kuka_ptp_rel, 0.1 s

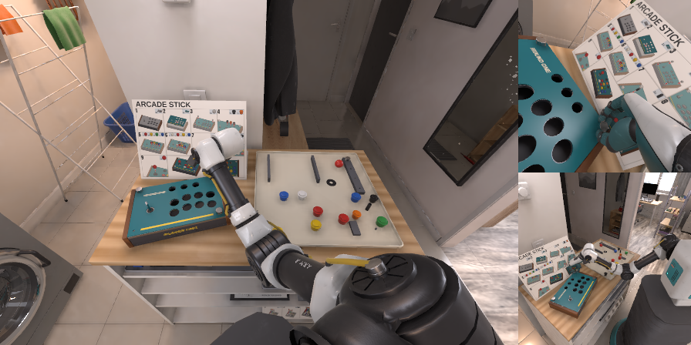R joints 35 6 89 7 -85 0, 600 -266 75, 0 1 -100, 100 1 0, 13, tips 15 35 124, 23 62 125, 6 63 125, -10 40 61, -21 40 55. Torso joints 364. Base. Head -38 42. Camera 71 -55 611, 57 -46 -69, -61 -79 2

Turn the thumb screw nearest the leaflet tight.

PTP_REL {A1 0.77, A2 -2.74, A3 -2.73, A4 -9.28, A5 -0.35, A6 10.12}
GRIP(0.0)
SET_little({little_x -0.6, little_y -0.2, little_z -1.3})
